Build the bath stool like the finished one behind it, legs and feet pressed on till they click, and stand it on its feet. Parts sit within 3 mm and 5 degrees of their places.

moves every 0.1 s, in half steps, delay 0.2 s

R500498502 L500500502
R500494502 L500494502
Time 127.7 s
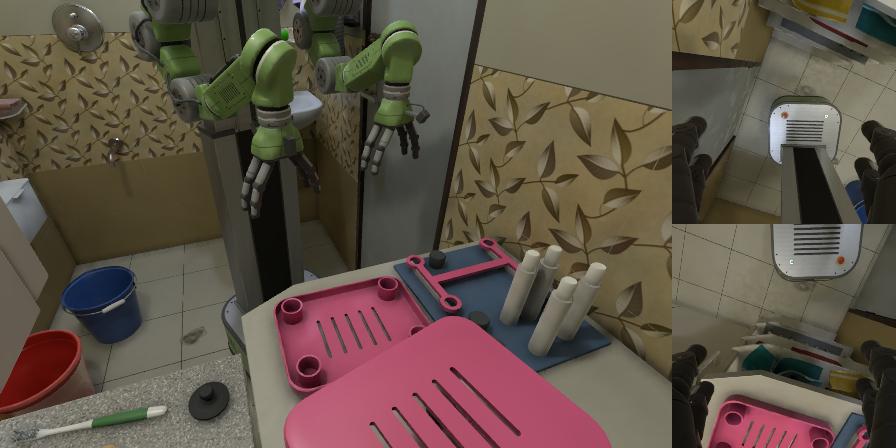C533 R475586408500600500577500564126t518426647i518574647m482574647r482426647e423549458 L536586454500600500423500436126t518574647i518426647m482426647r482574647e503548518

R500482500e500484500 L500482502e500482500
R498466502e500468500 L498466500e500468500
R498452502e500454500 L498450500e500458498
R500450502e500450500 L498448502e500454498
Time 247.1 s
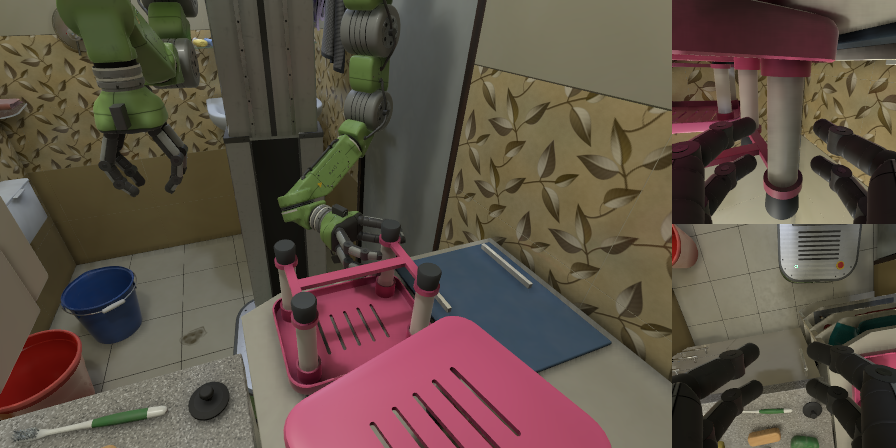C533 R427565382500600500599500517039t518472647i518527646m482527646r482473646e416530453 L524599376570500428572500570044t518530647i518470647m482469647r482531647e523560472

Lt500494498i500508497m500507498r500491497
Lt500481492i500527488m500526489r500473488
Lt500469482i500544472m500542474r500457473
Lt500465478i500549466m500547467r500452466
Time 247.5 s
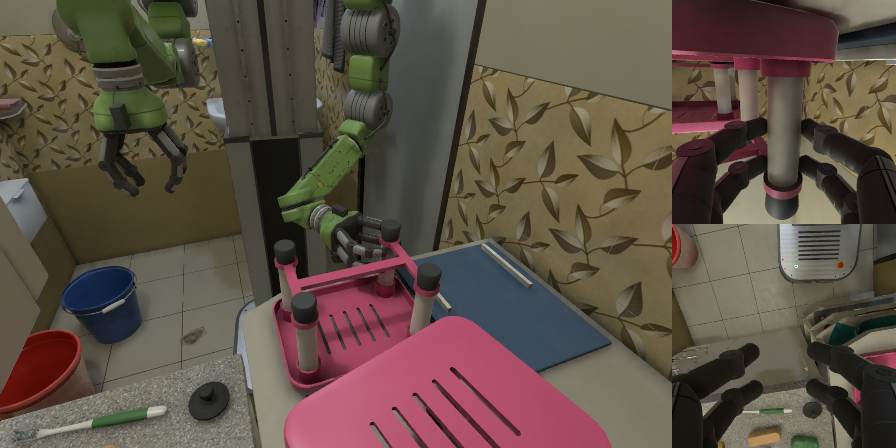C533 R427565382500600500599500517039t518472647i518527646m482527646r482473646e416530453 L524599376570500428572500570024t518520647i518480647m482480646r482519647e523560472

Lt500465478i500549465m500548467r500452466
Lt500465478i500550464m500548466r500452465
Lt500464477i500551462m500549464r500451463
hold
L500496502m500550463
L500480502
L498458500502500498500
L496430499515500489500
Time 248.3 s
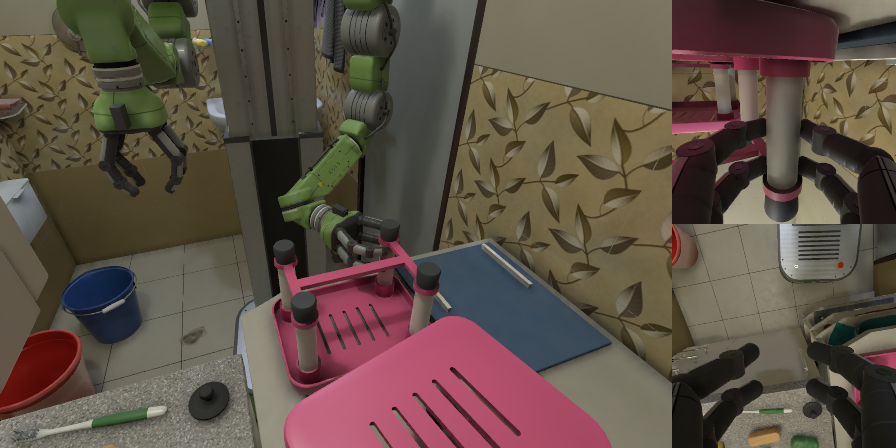C533 R427565382500600500599500517039t518472647i518527646m482527646r482473646e416530453 L525599376570500428572500570020t518517645i518481646m482481645r482517646e523560472

L494406501527502477500
L490390498535504469500
L490384492538508465500t500463476i500551461m500551462
L487390485538510463500
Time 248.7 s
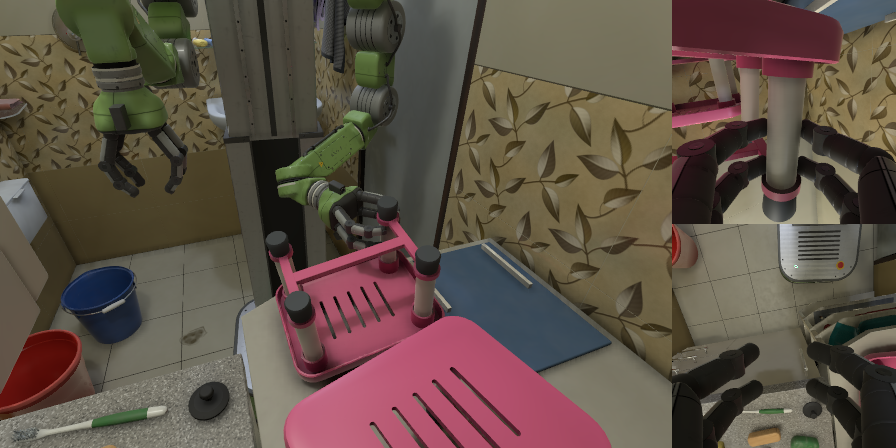C533 R427565382500600500599500517039t518472647i518527646m482527646r482473646e416530453 L524583375569504428572480567020t518518645i518482646m482480645r482517645e527558476

L484402480539512461500
L481416475539516459500
L479428473537518459500
L477442473535522458500
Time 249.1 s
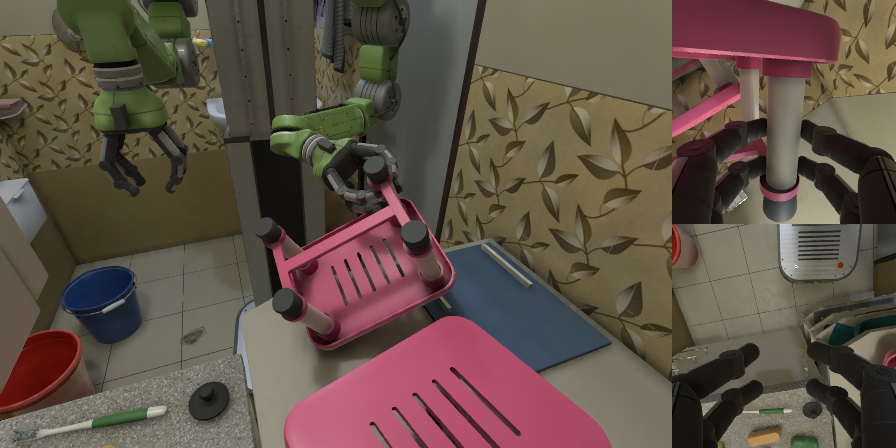C533 R427565382500600500599500517039t518472647i518527646m482527646r482473646e416530453 L521562371565509424566443549020t518518645i518481646m482480645r482517645e529555479

L473454472533524458500
L469468471531526458500
L467480473528528457500
L464492476526532456500
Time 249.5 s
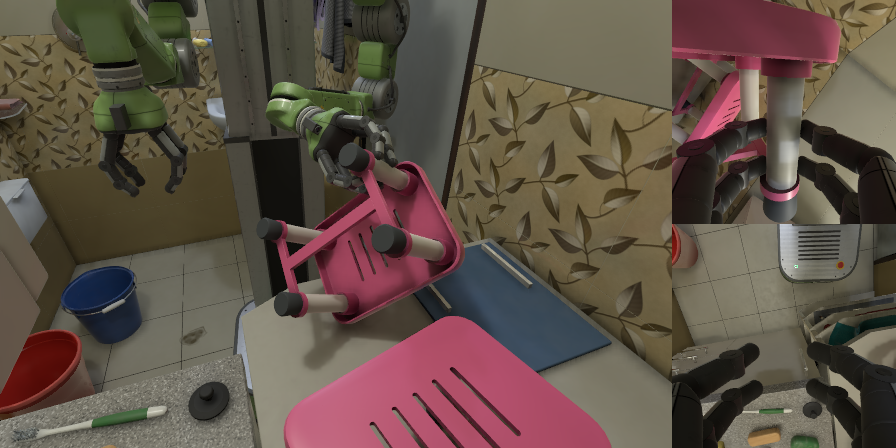C533 R427565382500600500599500517039t518472647i518527646m482527646r482473646e416530453 L515551365555512417550416520020t518517645i518481646m482481645r482517645e527554478

L461502480524532456500
L461508483520534455500
L457512489518534453500
L456512495514534452500
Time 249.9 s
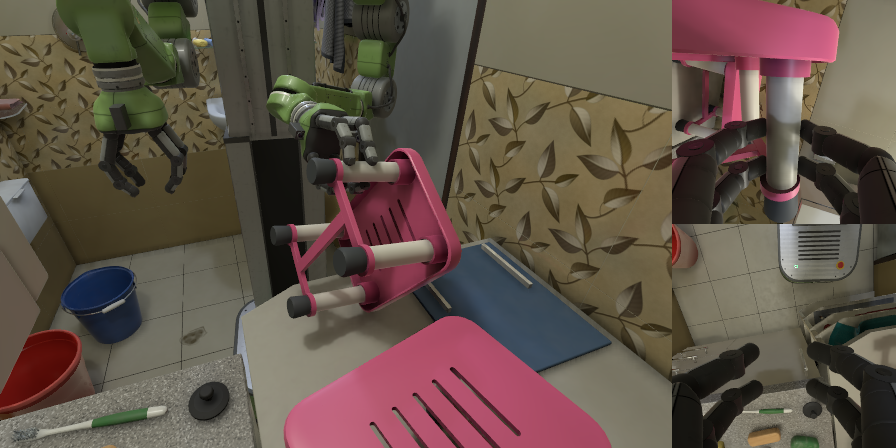C533 R427565382500600500599500517039t518472647i518527646m482527646r482473646e416530453 L507550359540514409522403495020t518517645i518481646m482481645r482517645e526554478

L456512497512534452500
L457514501511534449500
L458518507507534448500
L459522512505532448500
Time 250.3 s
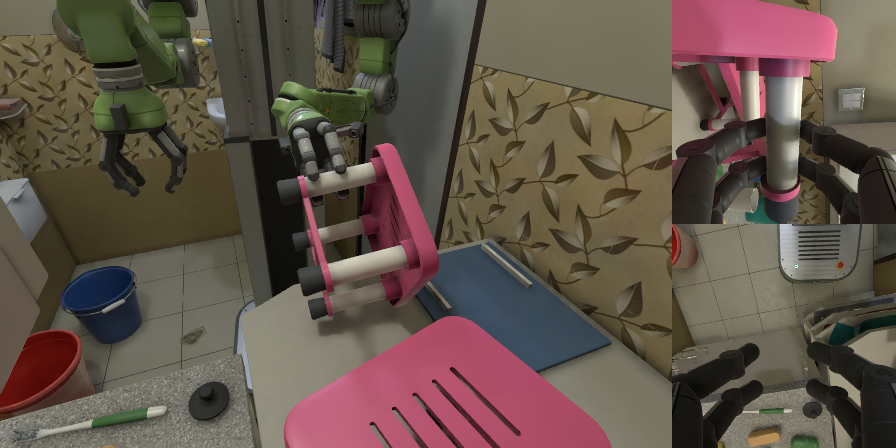C533 R427565382500600500599500517039t518472647i518527646m482527646r482473646e416530453 L498553357522514403485403483020t518517645i518481646m482481645r482517645e527552480

L462530514501530445500
L464536515498528444500t500464478i500552460r500451463
L468544518496526444500
L472554518494524443500
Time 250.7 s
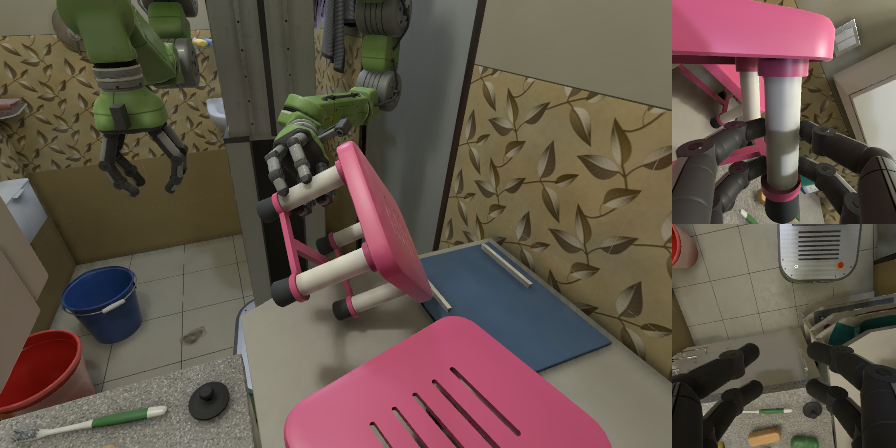C533 R427565382500600500599500517039t518472647i518527646m482527646r482473646e416530453 L489559358505512401447416488020t518517645i518480646m482481645r482517645e530551483

L476566517492520441500
L483578513490516441500
L486586509486514440500
L492598507484512439500
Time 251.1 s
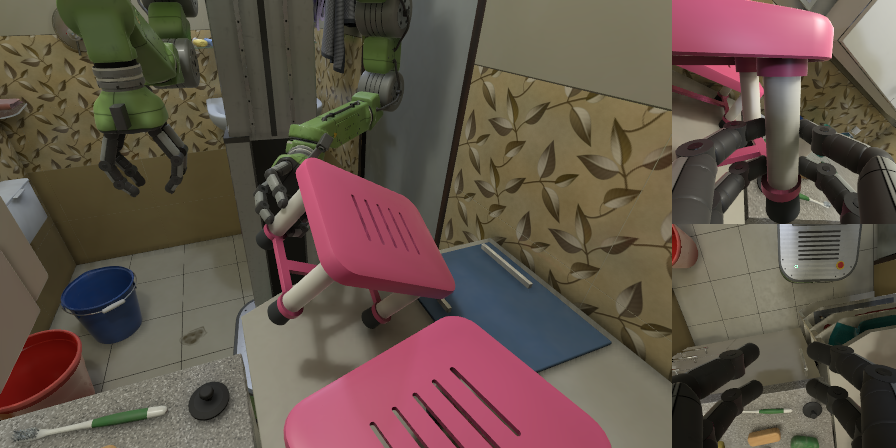C533 R427565382500600500599500517039t518472647i518527646m482527646r482473646e416530453 L483571361493508401417444502020t519516645i518480646m482481645r482517645e532551485

L495602503484510439500
L500596498485506446500
L503576497487504454500
L502556498492502470500
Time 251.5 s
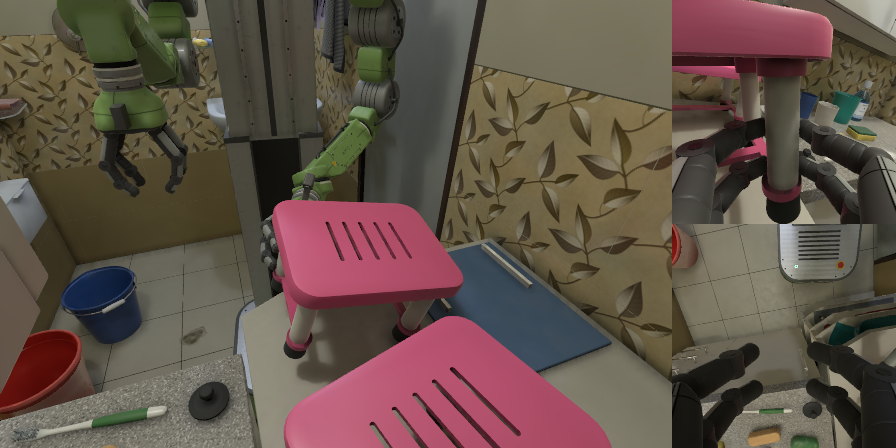C533 R427565382500600500599500517039t518472647i518527646m482527646r482473646e416530453 L481592362487502401402482512020t519517645i518480646m482481645r482517645e529556482

L500538500
L500522502
L502512502
L502508502499500496500t500465478i500553458
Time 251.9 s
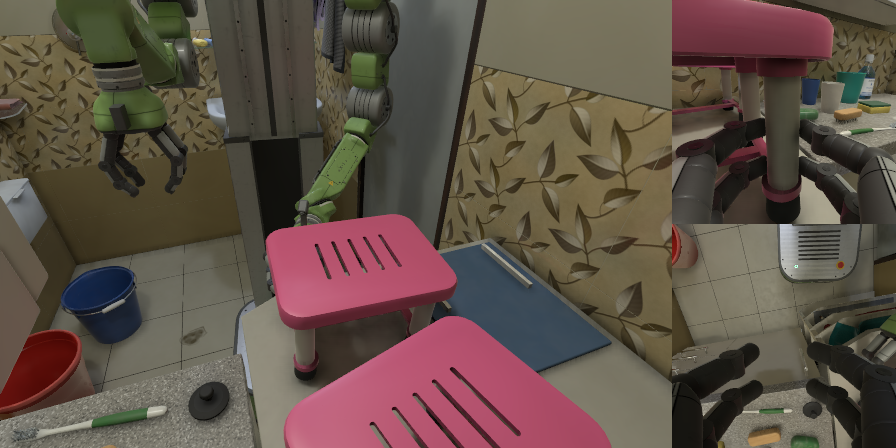C533 R427565382500600500599500517039t518472647i518527646m482527646r482473646e416530453 L482604361486500401401498514020t519517645i518481646m482481645r482517645e524559477

L500508502
L500508502
hold
L502502500
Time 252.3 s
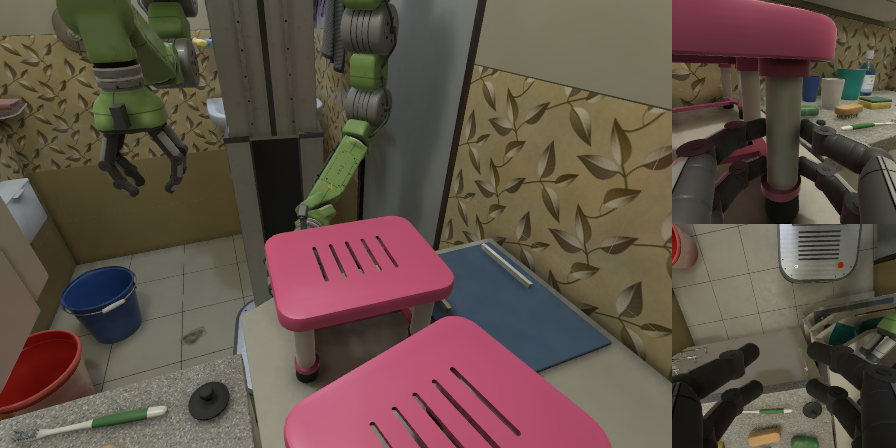C533 R427565382500600500599500517039t518472647i518527646m482527646r482473646e416530453 L481606362486500401401500514020t519517645i518481646m482481645r482517645e524559475

hold
hold
hold
L500502502t500480491i500532484m500530485r500471485
Lt499500500i500501500m500501500r500499500
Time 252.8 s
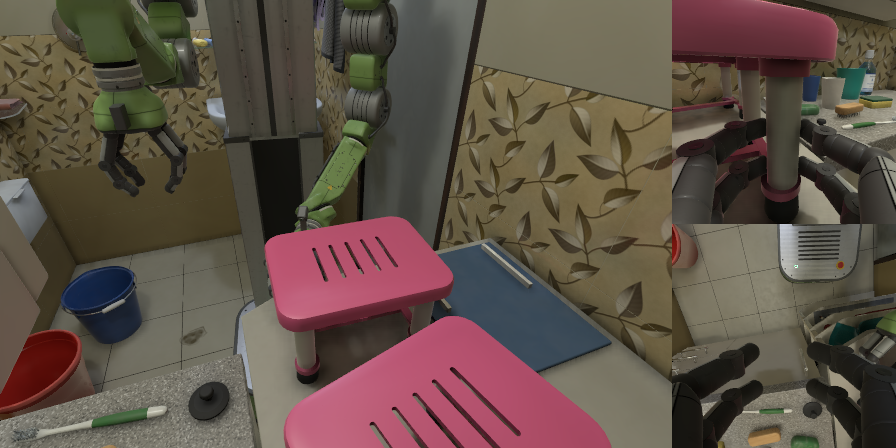C533 R427565382500600500599500517039t518472647i518527646m482527646r482473646e416530453 L482606362486500401401500514021t519517645i518481646m482481645r482517646e523559475

Lt500501500i500499500m500499500r500501500
Lt500501500i500499500m500499500
Lt500501500i500499500m500499500r500501500
Lt500502500i500499500m500499500r500501500
Lt500510500i500491500m500492500r500511500
Lt500510501i500491500m500491500
L500498500t500507501i500494500m500494500r500508500
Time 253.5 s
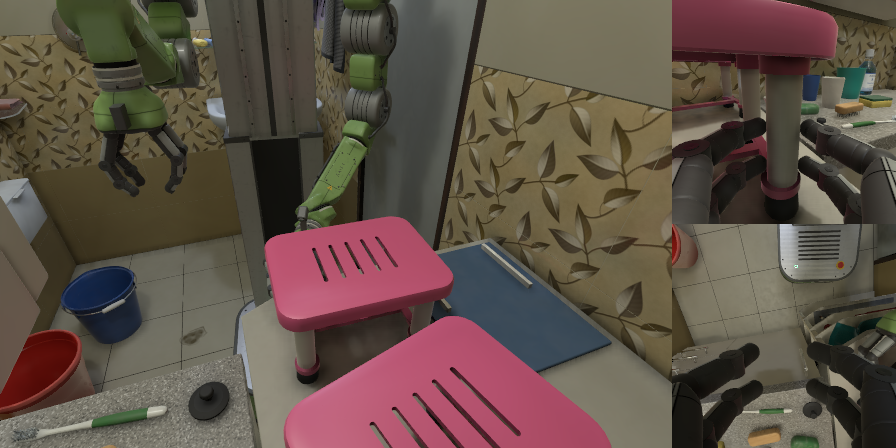C533 R427565382500600500599500517039t518472647i518527646m482527646r482473646e416530453 L482606362486500401401500514028t518521645i518477647m482477646r482521646e523559475

hold
L502498509
L505498524
L507496542
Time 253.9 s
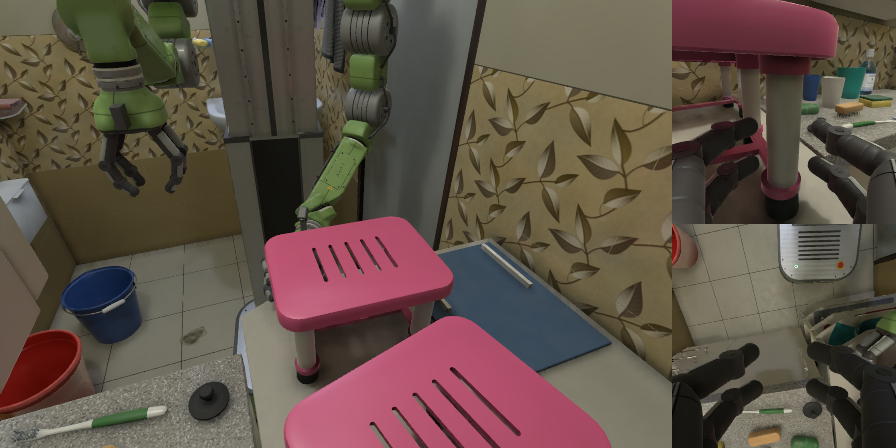C533 R427565382500600500599500517039t518472647i518527646m482527646r482473646e416530453 L482606362486500401401500514045t518530646i518470647m482470646r482530646e523559475

L509492561
L508488567
L509486563
L508486549
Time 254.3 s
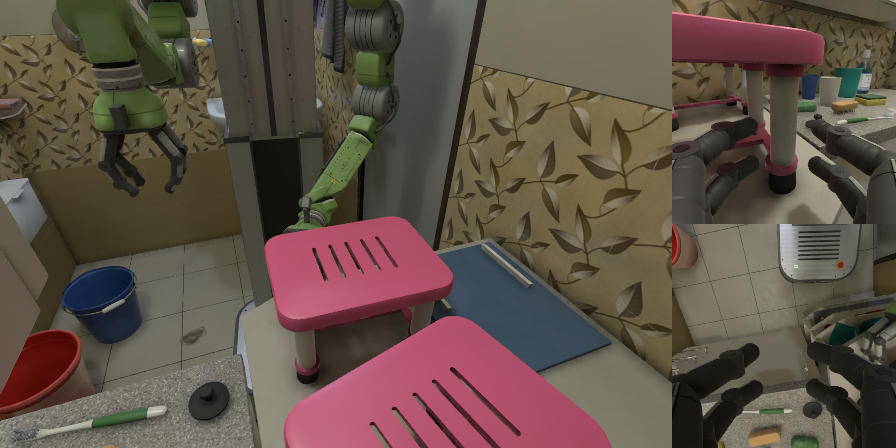C533 R427565382500600500599500517039t518472647i518527646m482527646r482473646e416530453 L483605371486500401401500514045t518530646i518470647m482470646r482530646e528558479

L505488536
L502492521
L500496508
hold
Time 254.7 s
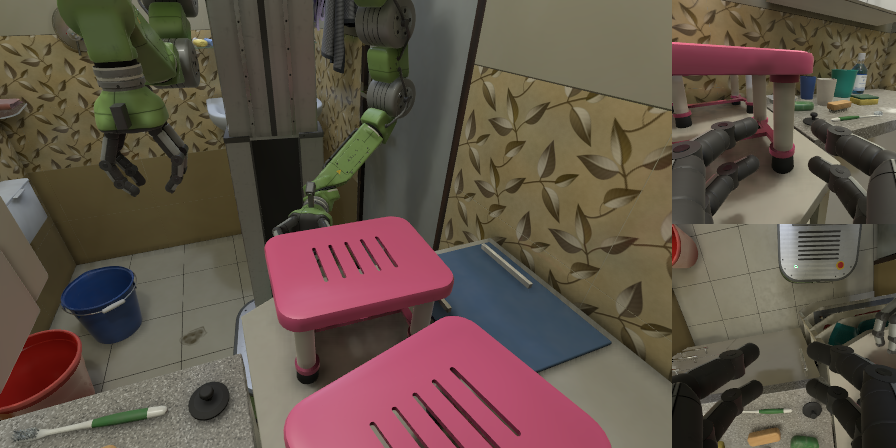C533 R427565382500600500599500517039t518472647i518527646m482527646r482473646e416530453 L484603381486500401401500514045t518530646i518470647m482470646r482530646e538555482

hold
hold
hold
hold
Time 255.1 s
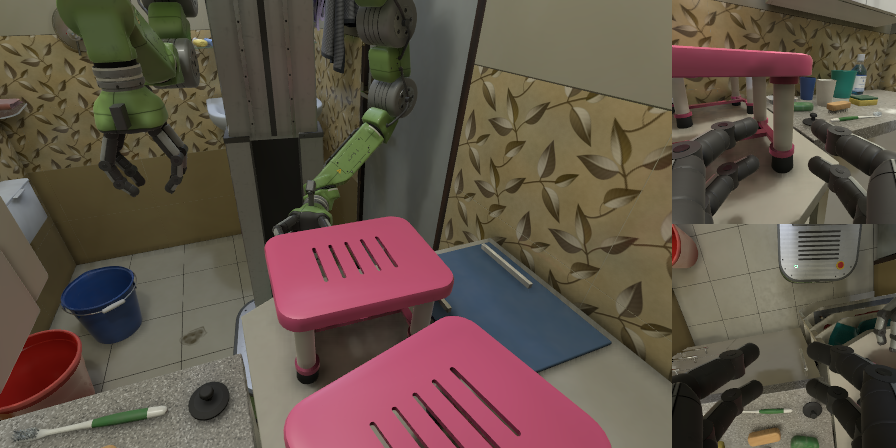C533 R427565382500600500599500517039t518472647i518527646m482527646r482473646e416530453 L484603381486500401401500514045t518530646i518470647m482470646r482530646e539554482

L500500500
hold
hold
hold
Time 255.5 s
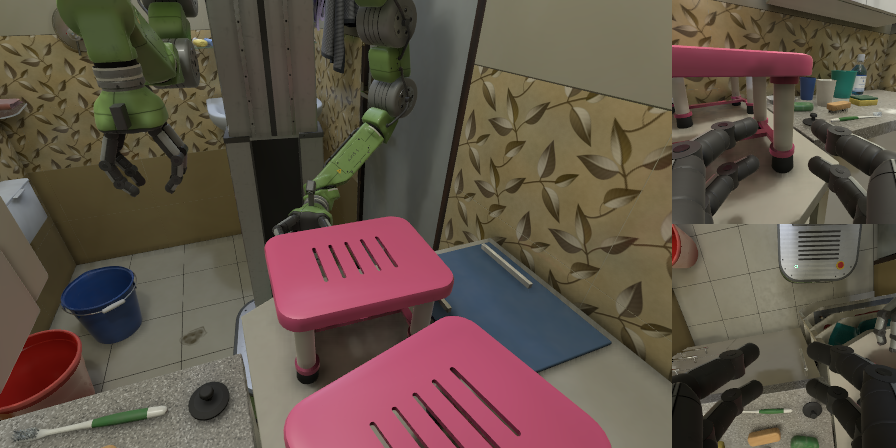C533 R427565382500600500599500517039t518472647i518527646m482527646r482473646e416530453 L485603381486500401401500514045t518530646i518470647m482470646r482530646e539554482

done
